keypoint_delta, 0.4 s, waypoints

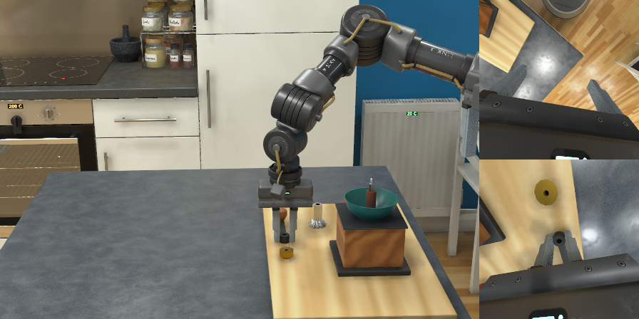R 83 686 1434, -1 100 0, -100 -1 0, 21. L 358 364 993, 0 100 0, 43 0 -90, 110. Camera 1623, -1 34 94, 100 2 0

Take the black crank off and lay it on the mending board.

R499500500517500500485500500 L500500500
